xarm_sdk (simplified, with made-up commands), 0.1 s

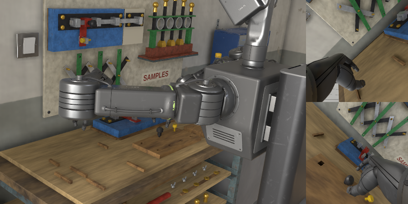R 461 -130 91, 3 0 -100, 100 0 3, 33, tips 12 8 105, 13 71 105, 6 36 62, -8 34 55, -18 33 50. L 543 211 135, 0 0 -100, -100 0 0, 16, tips 13 -19 105, 13 -60 106, 5 -36 62, -8 -33 56, -18 -33 50. Base. Camera -435 1039 636, 60 -74 -30, -76 -65 9
right.set_servo_cartesian([461.0, -130.2, 91.2, 178.1, 0.2, 90.2])
right.set_gripper_position(344)
right.move_thumb(12.3, 8.2, 104.6)
right.move_index(12.9, 70.6, 105.1)
right.move_middle(5.6, 36.3, 61.9)
right.move_ring(-8.4, 33.9, 55.3)
right.move_little(-18.2, 32.9, 49.8)
left.set_servo_cartesian([542.9, 211.2, 134.7, -179.9, -0.2, -90.2])
left.set_gripper_position(174)
left.move_thumb(12.9, -19.1, 104.6)
left.move_index(12.8, -59.8, 105.8)
left.move_middle(5.3, -36.4, 61.9)
left.move_ring(-8.5, -33.4, 55.6)
left.move_little(-17.7, -32.6, 49.6)
base.move(0.0, 0.0, 0.0)

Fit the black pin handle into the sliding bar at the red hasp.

right.set_servo_cartesian([461.0, -130.1, 83.7, 178.0, 0.2, 90.2])
right.set_gripper_position(291)
right.move_thumb(13.3, 12.2, 104.6)
right.move_index(12.9, 64.6, 105.1)
right.move_middle(5.5, 36.3, 62.0)
right.move_ring(-8.5, 33.9, 55.0)
right.move_little(-18.1, 33.0, 49.4)
left.set_servo_cartesian([542.7, 211.4, 134.8, -179.9, -0.1, -90.2])
left.set_gripper_position(167)
left.move_thumb(12.9, -18.9, 104.6)
left.move_index(12.7, -59.9, 105.8)
left.move_middle(5.3, -36.6, 61.3)
left.move_ring(-8.6, -33.4, 55.6)
left.move_little(-17.5, -32.5, 49.5)
